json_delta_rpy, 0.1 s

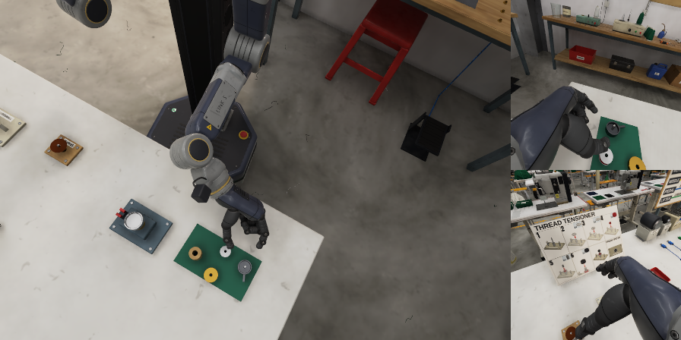R 395 -254 279, 44 40 -80, 59 -80 -7, 96, tips 15 -12 123, 21 106 124, 4 106 125, -13 107 122, -28 104 102. L 485 354 60, 68 25 -69, 34 -94 0, 31, tips 15 -15 124, 15 -78 125, 6 -43 74, -10 -40 66, -21 -39 59. Base. Camera 571 343 724, -36 -3 -93, -33 94 9

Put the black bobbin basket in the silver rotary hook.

{"left": {"position": {"x": 9.6, "y": 4.2, "z": -2.4}, "grip": 0.31, "thumb": {"thumb_x": -0.1, "thumb_y": -1.6, "thumb_z": 0.0}}}
